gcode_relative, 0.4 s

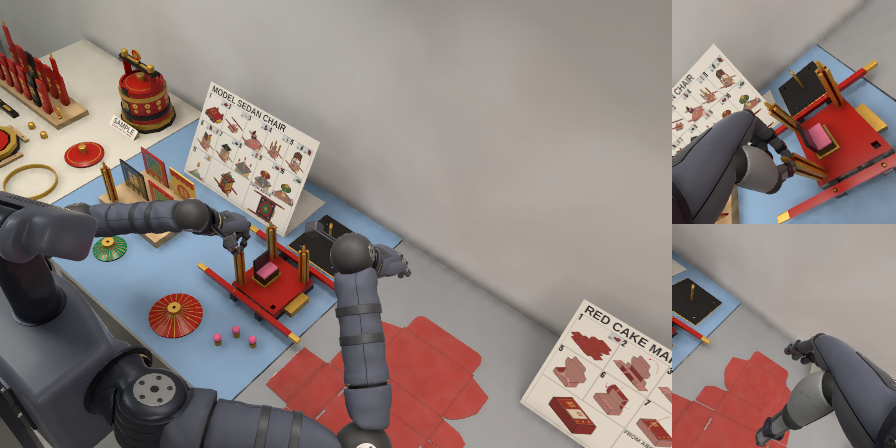R 538 -300 373, 0 0 -100, 100 0 0, 96, tips 15 -12 123, 21 106 124, 4 106 125, -13 107 122, -28 104 102. L 538 94 168, 2 0 -100, -100 1 -2, 0, tips 16 -38 123, 16 -56 125, 6 -44 69, -10 -40 61, -21 -40 55. Camera -124 -687 1353, 55 41 -73, 64 -77 6

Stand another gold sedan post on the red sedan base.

T2 G91 G1 X0.2 Y0.2 Z8.6 A0.0 B0.0 C0.0 S0.2
T2 M100 (thumb) -3.7 22.4 12.8
T2 M100 (index) -6.1 -24.3 16.1
T2 M100 (middle) 0.1 -0.3 -0.4
T2 M100 (ring) 0.1 0.0 0.4
T2 M100 (little) -0.5 0.1 -1.6
